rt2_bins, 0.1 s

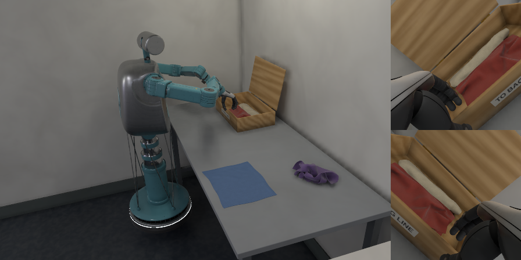R 535 -126 144, 0 0 -100, 100 0 0, 36, tips 15 22 124, 21 72 126, 4 73 125. L 533 131 143, 0 0 -100, -100 0 0, 35, tips 15 -22 124, 21 -72 126, 4 -72 125. Base. Camera -144 -1952 963, 21 87 -44, 96 -27 -8

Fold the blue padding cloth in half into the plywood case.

0 114 128 124 127 129 128 159 128 128 128 128 128 128 128 128 128 114 128 123 128 128 128 161 128 128 128 128 128 128 128 128 128 128 128 128
